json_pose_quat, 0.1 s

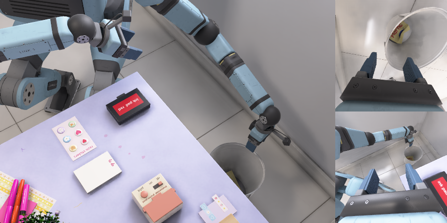R 255 325 853, -37 69 -62, 88 47 0, 66. L 227 805 345, 12 -7 -99, 81 -57 14, 66. Camera 1032 519 1724, -54 -5 -84, -15 99 3
{"right": {"position": [0.255, 0.325, 0.853], "rotation": [0.375, -0.462, -0.771, -0.225], "gripper": 0.066}, "left": {"position": [0.227, 0.805, 0.345], "rotation": [0.061, 0.885, 0.460, 0.036], "gripper": 0.066}}

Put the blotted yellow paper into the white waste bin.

{"left": {"position": [0.227, 0.805, 0.357], "rotation": [0.063, 0.885, 0.460, 0.035]}}
